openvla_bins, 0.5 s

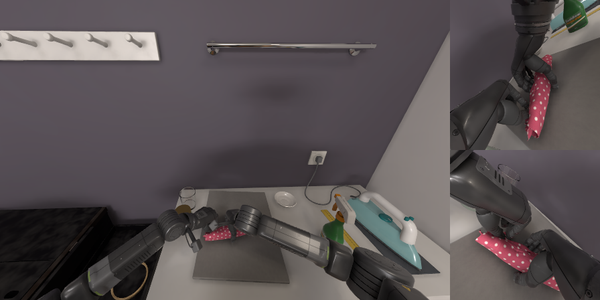R 24 339 626, -6 89 45, -20 -45 87, 56, tips 15 12 125, 21 82 126, 4 82 125, -13 83 122, -27 85 109. L -45 329 631, 22 76 62, -69 57 -45, 0, tips 15 -40 125, 16 -53 126, 7 -45 63, -10 -43 56, -22 -42 51. Base. Camera 821, 0 -90 -45

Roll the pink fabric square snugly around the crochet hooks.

128 128 128 128 128 128 105 130 138 128 129 122 129 128 125 129 127 121 128 126 120 129 128 128 128 128 128 128 1 128 128 128 128 128 128 128 128 128 128 128 128 128 128 128 128 128 128
